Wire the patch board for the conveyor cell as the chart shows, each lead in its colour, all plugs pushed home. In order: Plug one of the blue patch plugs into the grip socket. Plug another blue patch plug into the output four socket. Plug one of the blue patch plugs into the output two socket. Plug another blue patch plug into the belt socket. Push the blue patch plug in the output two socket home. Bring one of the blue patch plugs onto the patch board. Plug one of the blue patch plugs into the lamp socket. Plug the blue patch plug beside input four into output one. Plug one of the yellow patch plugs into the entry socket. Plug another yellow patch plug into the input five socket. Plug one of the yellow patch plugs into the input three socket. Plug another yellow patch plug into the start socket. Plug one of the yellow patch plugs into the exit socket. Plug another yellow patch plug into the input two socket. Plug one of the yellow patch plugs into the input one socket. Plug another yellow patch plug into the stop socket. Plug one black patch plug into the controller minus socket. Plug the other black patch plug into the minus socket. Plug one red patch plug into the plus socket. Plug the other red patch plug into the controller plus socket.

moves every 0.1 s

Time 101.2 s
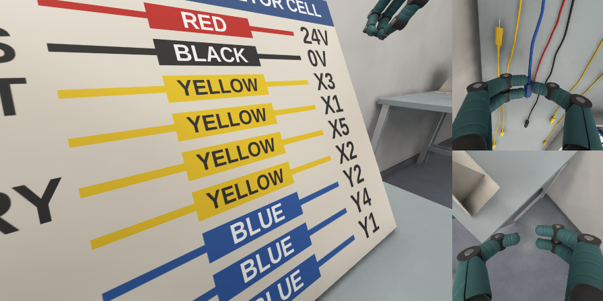C523 R572489355470595507518499598022t500480629i512519630m488519630e606451281 L402527350501600492566493425006t500514630i512492631m488489631e392454282 E500523

L536469512511486490500
R499502500 L538475513512490491500e496484493
R494509499499500498500 L542482514512493492500t500489493i500507495m500510494
R487517498499500496500 L546487515512496492500
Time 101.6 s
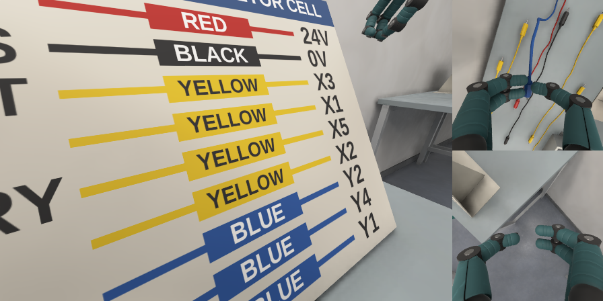C523 R571491355471595506518499598022t500480629i512519630m488519630e606452281 L419515356515598511577495437006t500514630i512492631m488489631e390447278 E500523

R481524498499500495500 L548490516513500491500
R478528498499501494500 L548490517513503491500t500488492i500508495m500511493
R477530497498501493500 L548491517513506491500e507502506
R478529497498500493500 L548491517512509490500t500487491i500509495m500512493e509503507
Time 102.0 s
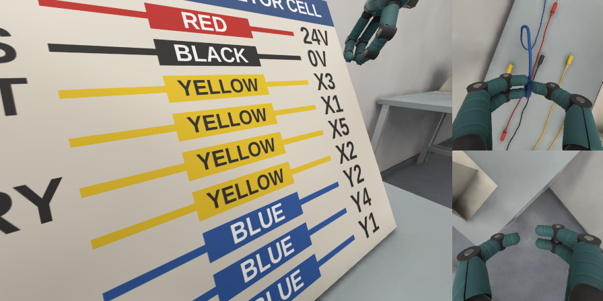C523 R562503354480598504519500598022t500480629i512519630m488519630e604455284 L441511364528592529574498433006t500514630i512492631m488489631e392447280 E500523

R481525498499500495500 L542492515511509491500
R485519499499501496500 L533494512509508493500
R492511499 L518496506505505496500t500485490i500510494m500513492
R497504499
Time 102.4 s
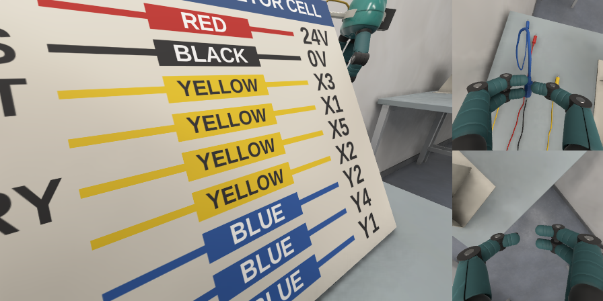C523 R556511353486599503519500598022t500480629i512519630m488519630e600458287 L456508369541584536566500425006t500514630i512492631m488489631e396450283 E500523

L500499500
Lt500484488i500511493m500515491
hold
B500502502
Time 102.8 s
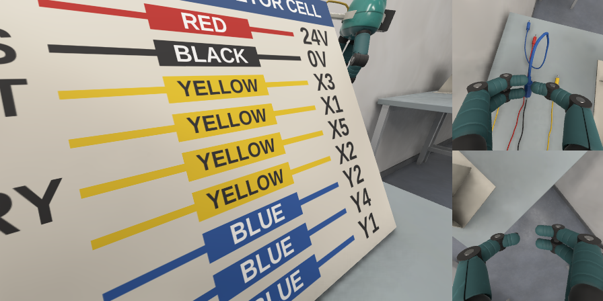C523 R556512353486599503519500598022t500480629i512519630m488519630e600458287 L456508369541584536566500425006t500513630i512492631m488489631e395450283 E500523

Lt500483487i500512492m500516490 B500504505
B499507510
B499511515
Lt500482486i500513492m500517489 B499515519
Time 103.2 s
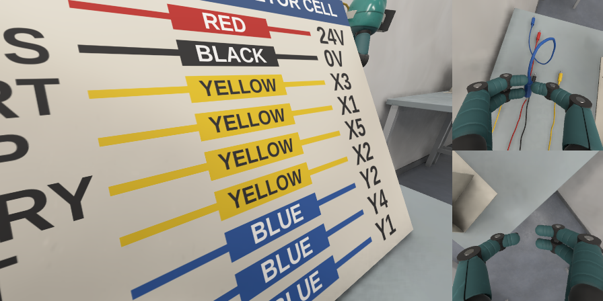C523 R556512353486599503519500598022t500480629i512519630m488519630e600458287 L456508369541584536566500425006t500513630i512492631m488489631e395450283 E500523

B499518523
Lt500481485i500514492 B499520527
B499523530
B498526534
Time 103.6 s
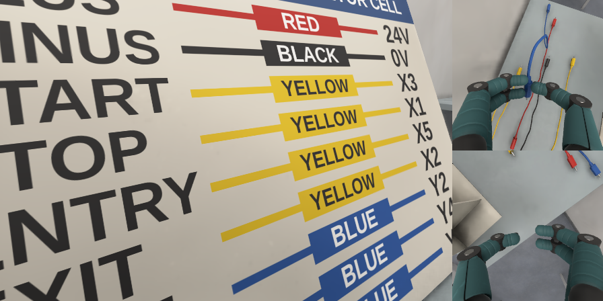C523 R556512353486599503519500598022t500480629i512519630m488519630e600458287 L456508369541584536566500425006t500513631i512492631m488489631e395450283 E500523

B498528537
B498530540
B497532543
B497534545
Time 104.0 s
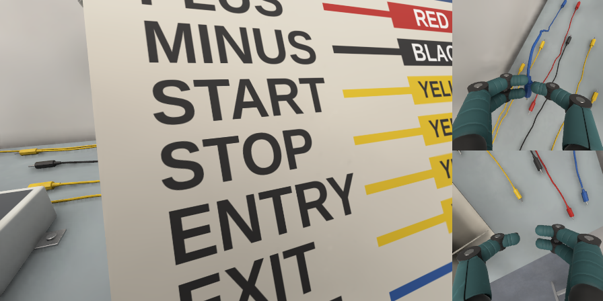C523 R556512353486599503519500598022t500480629i512519630m488519630e600458287 L456508369541584536566500425006t500514631i512493631m488489631e395450283 E500523

B497536547
B497537548
B497537549
B497537550
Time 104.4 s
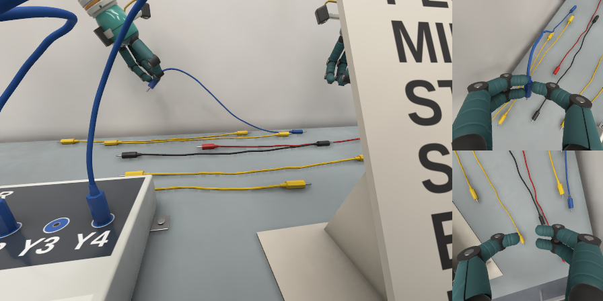C523 R556512353486599502519500598022t500480629i512519630m488519630e600458287 L456508369541584536566500425006t500514631i512493631m488489631e395450283 E500523

B497538551
B497538551
B497538550
B497537548
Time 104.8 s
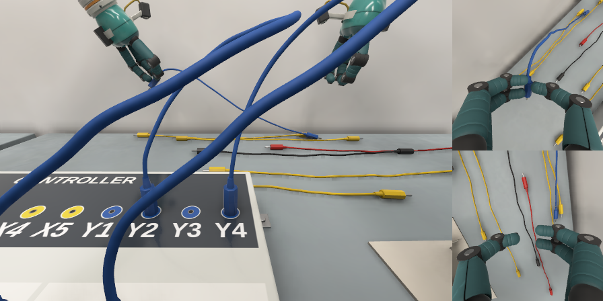C523 R556512353486599502519500598022t500480629i512519630m488519630e600458287 L456508369541584536566500425006t500514631i512493631m488489631e395450283 E500523

B497536547
B497534546
B497533544
B497531541
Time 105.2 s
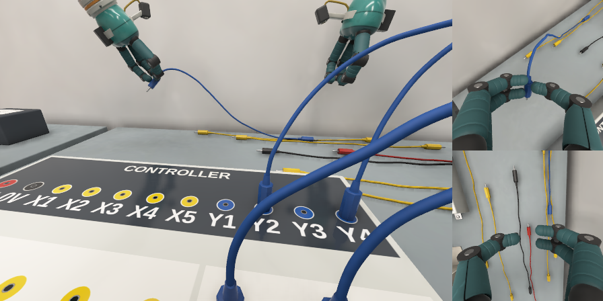C523 R556511353486599502519500598022t500480629i512519630m488519630e600458287 L456508369541584536566500425006t500514631i512493631m488489631e395450283 E500523

B498529538
Lt500480484m500518489 B498526535
B499524532
B499521528
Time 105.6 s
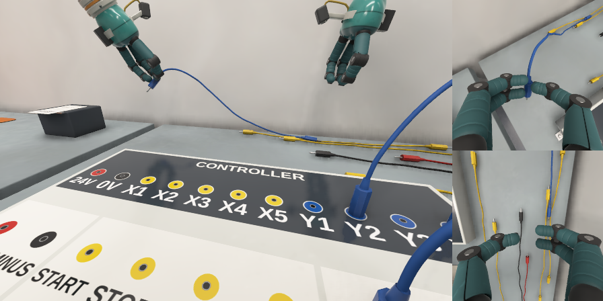C523 R556511353486599503519500598022t500480629i512519630m488519630e600458287 L456508369541584536566500425005t500514631i512493631m488489631e395450283 E500523

B499518524
B499515520
B499512516
B500509512
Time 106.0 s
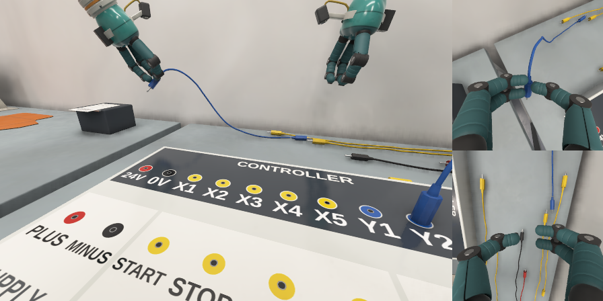C523 R556511353486599503519500598022t500480629i512519630m488519630e600458287 L456508369541584536566500425005t500514631i512493631m488489631e396450283 E500523

B500506507
hold
R501500500
hold
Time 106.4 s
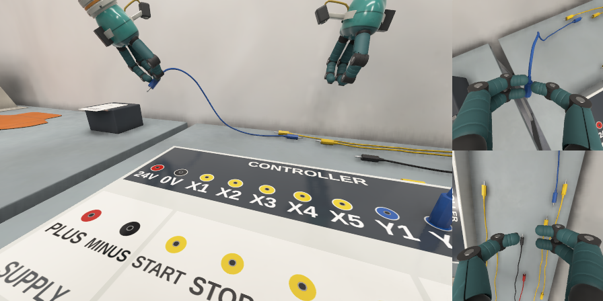C523 R556511353486599503519500598022t500480629i512519630m488519630e600458287 L456508369541584536566500425005t500514631i512493631m488489631e395450283 E500523

hold
hold
R511499501502503500500
R525498501504506501500
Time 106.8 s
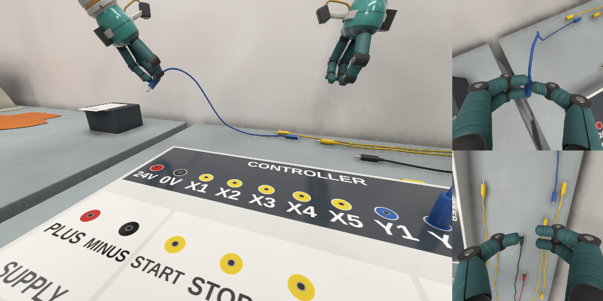C523 R558511353486599504521499598022t500480629i512519630m488519630e602458286 L456508369541584536566500425005t500514631i512493631m488489631e396450283 E500523

R535498502505509502500
R539498503506511501500
R541497503507511501500
R540497502507510501500
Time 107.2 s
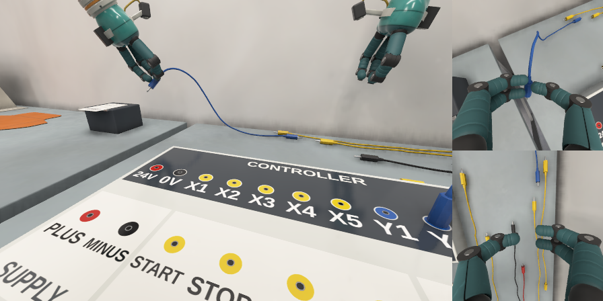C523 R574510355486598515536491593022t500480629i512519630m488519630e612458278 L456508369541584536566500425005t500514631i512493631m488489631e395450283 E500523

R535498502506509501500e517497482
R528498502505508500500e512495486
R516499501
hold
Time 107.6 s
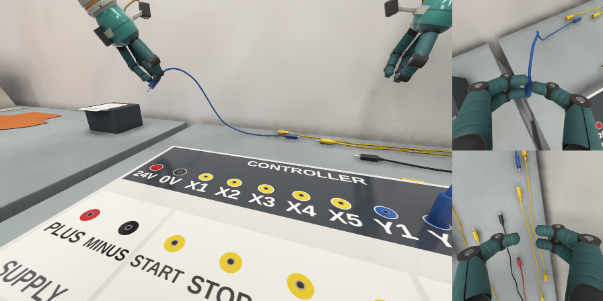C523 R586509356487596524546485588022t500480629i512519630m488519630e618456272 L456507369541584536566500425005t500514631i512493631m488489631e395450284 E500523

hold
hold
L501500500
L505500500 B500501502
L511500501500501500500 B501503506
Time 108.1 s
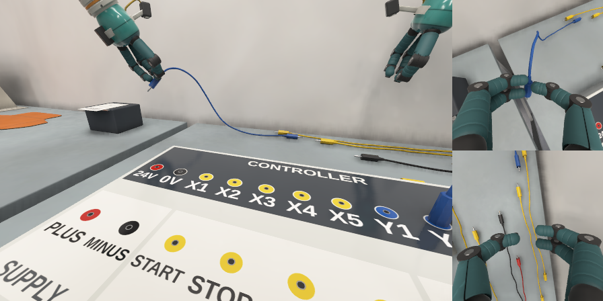C523 R587509356487596524546485588022t500480629i512519630m488519630e618456272 L457507369541584536566500425005t500514631i512493631m488489631e396450284 E500523

L517500502500502500500 B501505510
L522501502500503500500t500480483i500513492 B502507513
L527500501500504500500 B502508516
L531500502500504500500 B502509518
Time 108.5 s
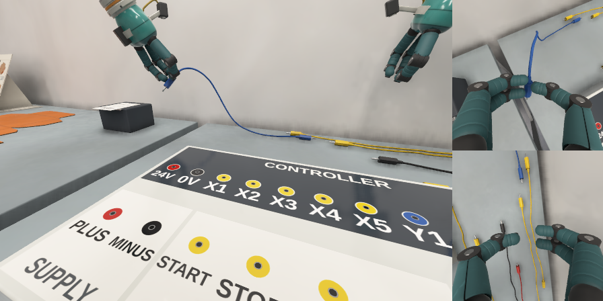C523 R586509356487596524546485588022t500480629i512519630m488519630e618456272 L467507370542584534562500422005t500513631i512493631m488489631e402450287 E500523

L534500501500504500500e522499510 B503510520
L535500500500504499500e523498510 B503511521
L534500501500504499500 B503511521
L533502499500504500500 B502510519
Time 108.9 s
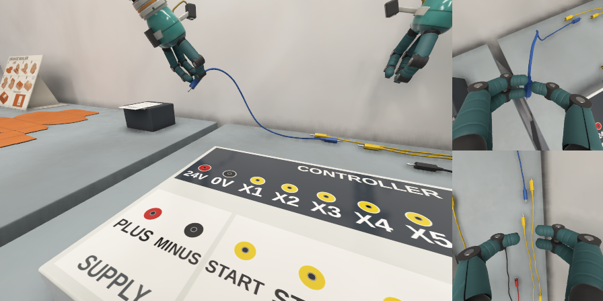C523 R586510356487596523546485588022t500480629i512519630m488519630e618456272 L482508371545584531557499418005t500513631i512493631m488489631e412451292 E500523

L531498499501503500500 B502509517
L526500498500503500500 B502508515
L521500499 B502506513
L514501500500501500500 B501504509
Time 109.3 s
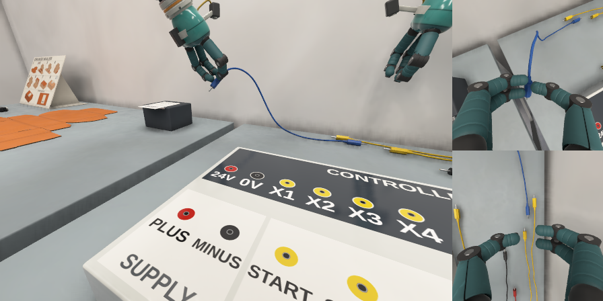C523 R587509356487596524546485588022t500480629i512519630m488519630e618456272 L494507370546584529554500416005t500513631i512493631m488489631e420452295 E500523

L508499499 B500503505
L504499499500501500500
hold
hold
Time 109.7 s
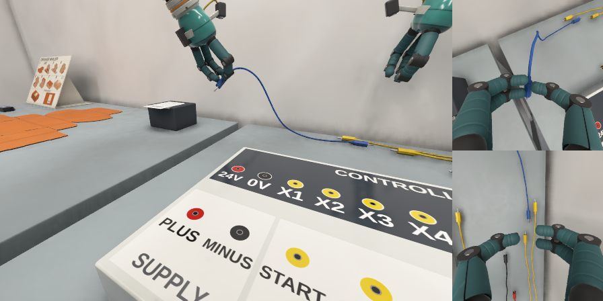C523 R586509356487596524546485588022t500480629i512519630m488519630e618456272 L496507370546584529553500415005t500513631i512492631m488489631e421452296 E500523

hold
hold
hold
R497508503498501497500 L500500500
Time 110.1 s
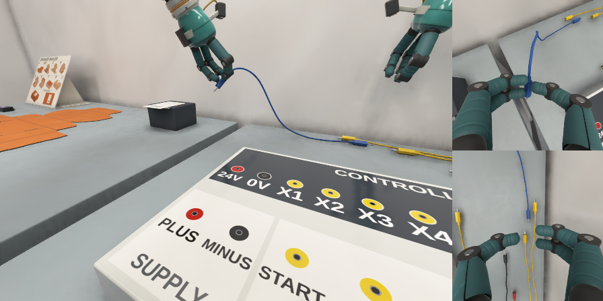C523 R586509356487596524546485588022t500480629i512519630m488519630e618456272 L496507370546584529553500415005t500513631i512492631m488489631e421452296 E500523

R494518507496501494500
R491525510495501491500
R491528512495502489500
R490529512495502489500
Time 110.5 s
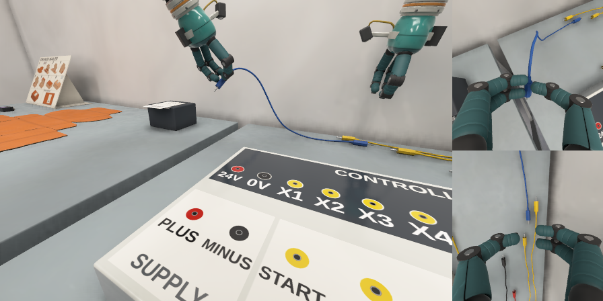C523 R584519359500599517546485588022t500480629i512519630m488519630e610460280 L496507370546584529553500415005t500513631i512492631m488489631e421452295 E500523

R490529511495502489500
R490530511494502488500
R490530512495502489500
R491530510496502490500
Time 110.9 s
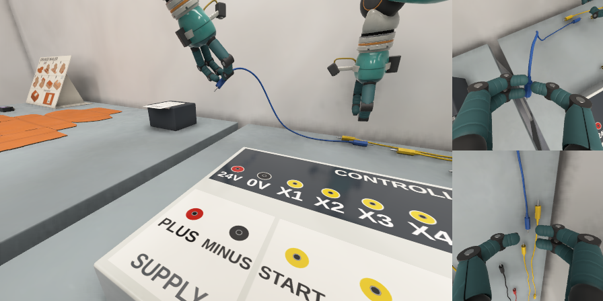C523 R580533364517598508546485588022t500480629i512519630m488519630e596466290 L496507370546584529553500415005t500513631i512492631m488489631e421452295 E500523

R493529508496501492500 Li500512493m500518488
R496524505498501495500
R498519502e490507504
R500510501500500499500
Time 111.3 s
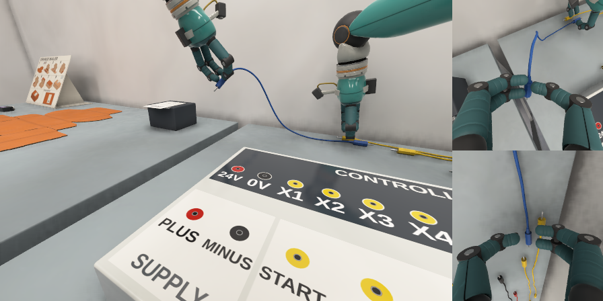C523 R578544366525597504546485587022t500480629i512519630m488519630e586472295 L496507370546584529553500415005t500513631i512492631m488489631e421452295 E500523

hold
hold
R500500500
R501501499
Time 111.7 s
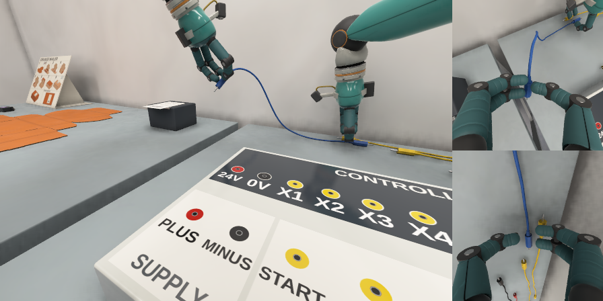C523 R578544367525597504546484588022t500480629i512519630m488519630e585472295 L496508370546584529553500415005t500513631i512492631m488489631e421452295 E500523

R506503496
R512504492
R515505491
R515505491500499500500
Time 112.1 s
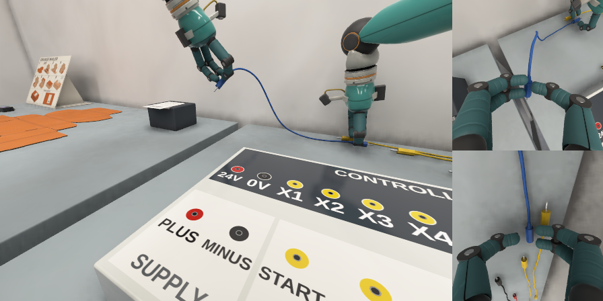C523 R583546363525597504546484588022t500480629i512519630m488519630e590472293 L496507370546584529553500415005t500513631i512492631m488489631e421452295 E500523

R513507493
R510508495
R505505498
hold
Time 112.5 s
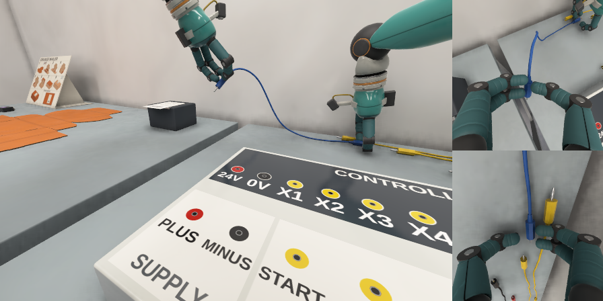C523 R586549362526597504545484588022t500480629i512519630m488519630e594473291 L496508370546584529553500415005t500513631i512492632m488489631e421452295 E500523

R500500500
hold
hold
R502502500
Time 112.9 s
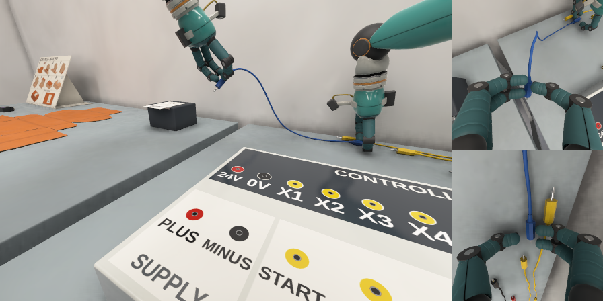C523 R587549362526597504545484588022t500480629i512519630m488519630e594473291 L496507370546584529553500415005t500513631i512492632m488489631e421452295 E500523

R503503499
R504504498
R500500500t500499501
hold
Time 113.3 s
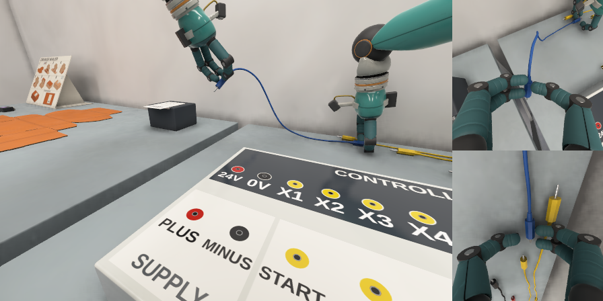C523 R587549361525597504545485588022t500480629i512519630m488519630e595474291 L496508370546584529553500415005t500513631i512492632m488489631e421452296 E500523

R499500501t500498502
hold
hold
hold
